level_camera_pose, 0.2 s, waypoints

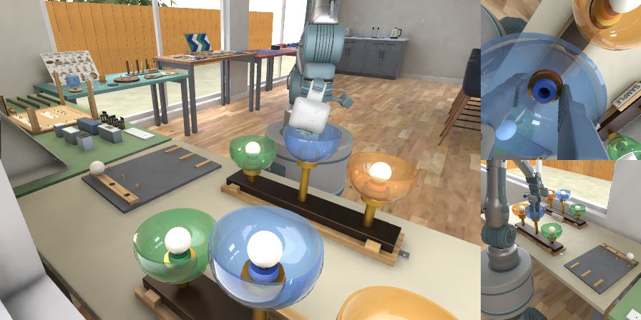R 168 291 626, -2 100 -6, -24 -7 -97, 54. Base. Camera 484, 0 44 90, 100 -1 0
R542573407498600494476493403054 B500500500

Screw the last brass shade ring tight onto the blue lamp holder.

R541573407498600493467492406045
